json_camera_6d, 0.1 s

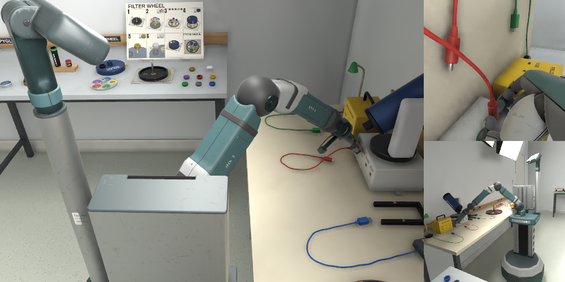R 503 28 1328, 75 62 24, 4 -41 91, 5, tips 22 35 105, 17 65 109, 6 45 63. Base. Camera 843, -3 -82 -57
{"arm": {"position": [0.503, 0.028, 1.328], "rotation": [-0.661, 0.672, 0.334, 0.044, -0.410, 0.911], "gripper": 0.005, "thumb": [0.022, 0.035, 0.105], "index": [0.017, 0.065, 0.109], "middle": [0.006, 0.045, 0.063]}, "base": [0.000, 0.000, 0.000]}

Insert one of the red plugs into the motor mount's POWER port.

{"arm": {"position": [0.501, 0.029, 1.330], "rotation": [-0.686, 0.658, 0.313, 0.038, -0.396, 0.917], "gripper": 0.014, "thumb": [0.019, 0.027, 0.106], "index": [0.016, 0.070, 0.108], "middle": [0.006, 0.044, 0.069]}, "base": [0.000, 0.000, 0.001]}
